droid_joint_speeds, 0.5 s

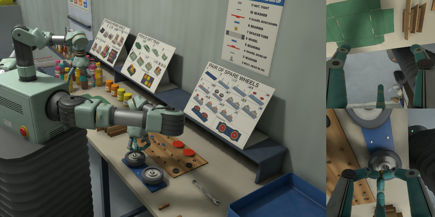R joints 90 69 -105 137 -130 95 106, 328 -303 75, 0 0 -100, -41 91 0, 7, tips 0 -11 132, 10 6 132, -10 6 132. L joints 108 40 -95 104 -113 114 -64, 478 192 250, 0 0 -100, 0 -100 0, 142, tips 0 82 147, 71 -41 147, -71 -41 147. Torso joints 409. Base. Camera -640 -1026 923, 76 46 -46, 54 -84 4

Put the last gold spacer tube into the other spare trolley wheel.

[-0.02, -0.01, 0.01, 0.05, -0.02, 0.01, 0.05, 1.00, 0.000, 0.000, 0.000, 0.000, 0.000, 0.000, 0.000, 0.000, 0.000, 0.00, 0.00, 0.00, 0.00, 0.00, 0.00, 0.00, 0.00, 0.000, 0.000, 0.000, 0.000, 0.000, 0.000, 0.000, 0.000, 0.000, 0.000, 0.000, 0.000, 0.000]
